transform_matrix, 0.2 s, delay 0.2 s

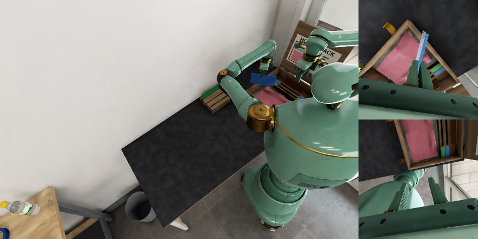R 331 37 393, 0 -1 -100, 71 -70 1, 44. L 514 187 217, -1 0 -100, 98 -18 -1, 5. Base. Camera -445 364 1203, 50 25 -83, 18 -97 -19
right matrix: 0.701 0.713 0.004 0.331 0.713 -0.701 -0.007 0.037 -0.002 0.008 -1.000 0.393; gripper: 0.044
left matrix: 0.180 0.984 -0.007 0.514 0.984 -0.180 0.002 0.187 0.001 -0.008 -1.000 0.217; gripper: 0.005
base: 0.000 0.000 0.000

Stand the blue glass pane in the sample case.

right matrix: 0.701 0.713 0.004 0.331 0.713 -0.701 -0.006 0.037 -0.001 0.007 -1.000 0.393
left matrix: 0.457 0.890 -0.006 0.544 0.890 -0.457 -0.002 0.102 -0.004 -0.004 -1.000 0.217; gripper: 0.000
